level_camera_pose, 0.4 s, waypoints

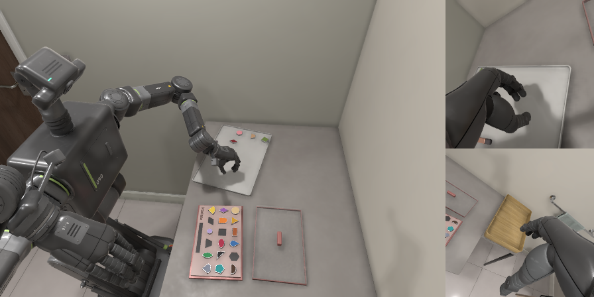R -234 520 248, 0 100 0, 98 0 -19, 96, tips 15 -12 123, 21 106 124, 4 106 125, -13 107 122, -28 104 102. L -12 953 840, 0 100 0, -93 0 -37, 28, tips 15 -25 124, 24 -68 126, 7 -68 126, -10 -40 66, -21 -39 60. Base. Camera 1019, -3 70 71, 100 4 0
R442630312500600500598500481096t500500500i500500500m500500500r500500500l500500500 L497738460500600500407500463028t500500500i500500500m500500500r500500500l500500500 B500500500

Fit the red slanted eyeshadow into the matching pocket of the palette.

L501738499500600500415500448028i500501500r500500499
